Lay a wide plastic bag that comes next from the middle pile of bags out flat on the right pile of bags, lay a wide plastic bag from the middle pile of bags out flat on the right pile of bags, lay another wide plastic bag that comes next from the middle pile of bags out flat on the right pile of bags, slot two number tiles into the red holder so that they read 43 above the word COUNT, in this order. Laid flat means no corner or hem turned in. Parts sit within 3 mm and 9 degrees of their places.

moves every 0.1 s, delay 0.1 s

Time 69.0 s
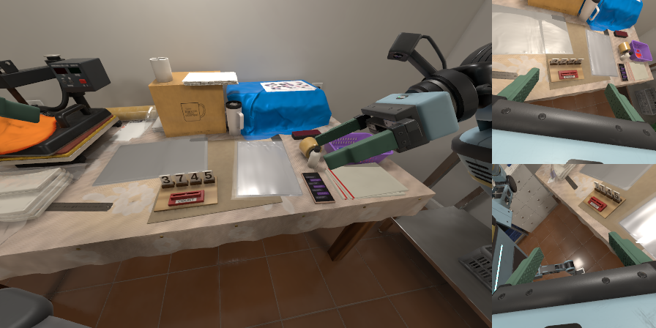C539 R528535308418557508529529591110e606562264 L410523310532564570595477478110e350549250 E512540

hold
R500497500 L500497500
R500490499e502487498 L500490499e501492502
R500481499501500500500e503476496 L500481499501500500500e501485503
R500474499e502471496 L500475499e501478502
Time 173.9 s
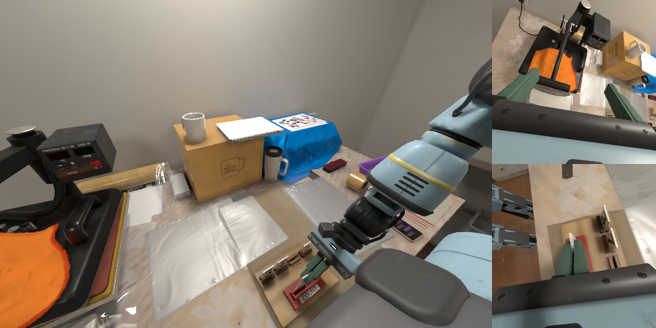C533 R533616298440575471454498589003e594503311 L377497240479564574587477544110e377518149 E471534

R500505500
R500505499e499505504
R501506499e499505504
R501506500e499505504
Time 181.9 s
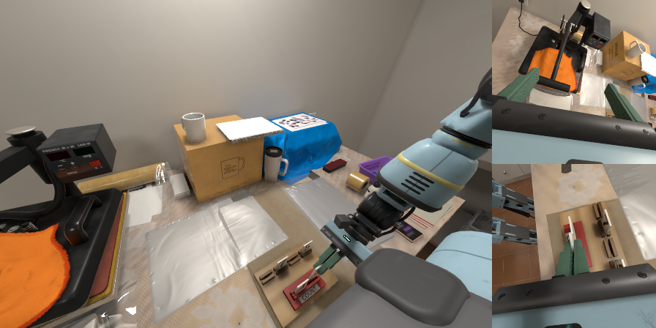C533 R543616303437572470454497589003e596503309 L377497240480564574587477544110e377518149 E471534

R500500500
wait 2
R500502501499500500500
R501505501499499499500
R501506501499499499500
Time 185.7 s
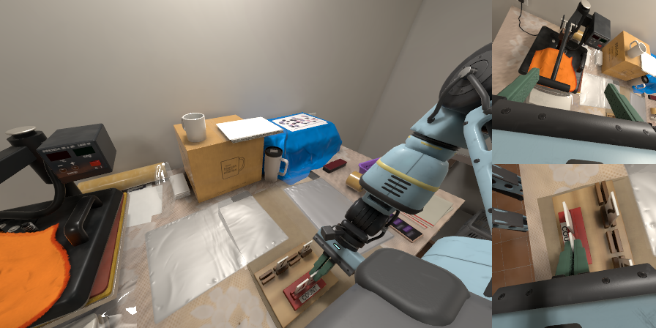C533 R543625303449582473452500588003e588506315 L377497241479564574587477544110e377519149 E471534

R500500500500500500521
hold
hold
hold
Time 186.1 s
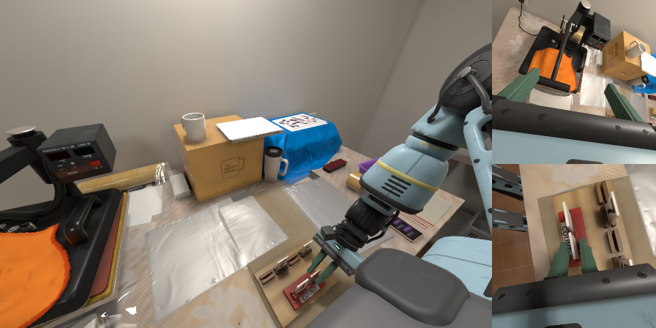C533 R543625303449582473452500588024e588506315 L377497240479564574587477544110e377519149 E471534

hold
R500498500
R501495500500500500504
R502487501
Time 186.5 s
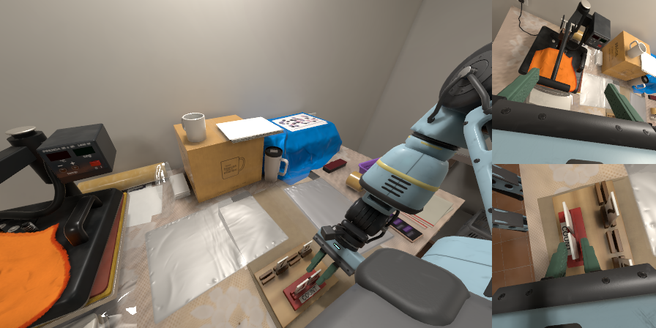C533 R543624303449582473452500588026e588504314 L377497241479564574587477544110e377518149 E471534

R505478502500501499509
R511471505500505499500
R519468508500508499509
R527467511500511499500
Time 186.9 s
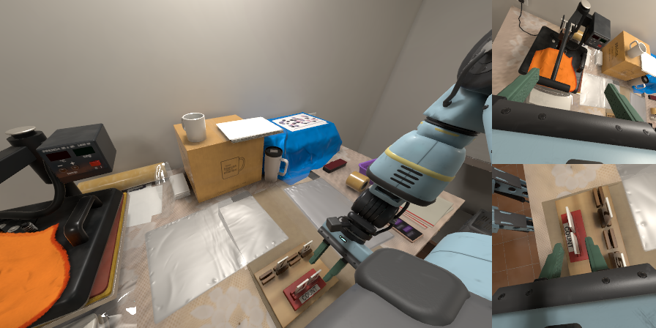C533 R547614305449582475457500590044e586492306 L377497241479564574587477544110e378518149 E471534

R532468513500513499504e510472465
R532470514500513499500e521479462
R530474512500512499500e523484463
R522481509500509499500e517490472
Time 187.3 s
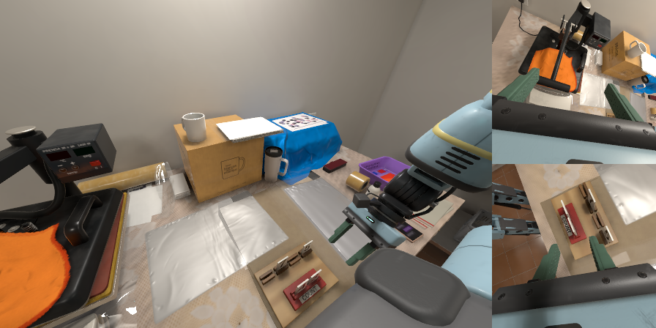C533 R560600310446583486475500597050e592482290 L377497241480564574587477544110e377519149 E471534

R513489506500506499500e511495482
R506495503e505498491
R502499501
hold
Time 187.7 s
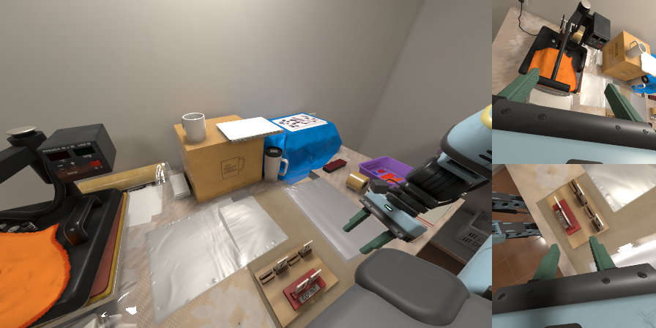C533 R565596312446584490482500598050e595480285 L377497241480564574587477544110e377518149 E471534

hold
hold
hold
hold
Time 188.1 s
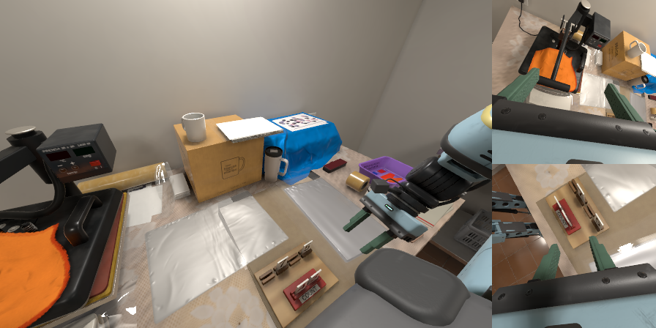C533 R565596312446584490482500598050e595480285 L377497240479564574587477544110e377518149 E471534

hold
hold
hold
hold
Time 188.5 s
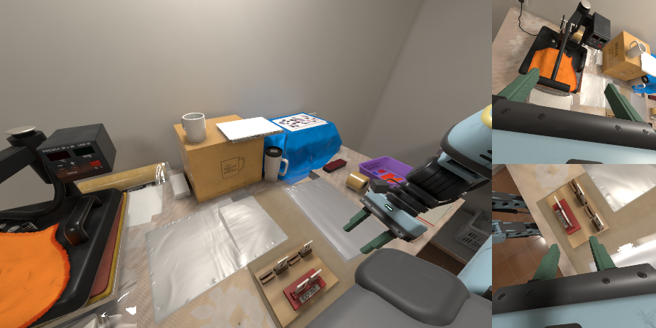C533 R565596312446584490482500598050e595480285 L377497240479564574587477544110e377518149 E471534

done
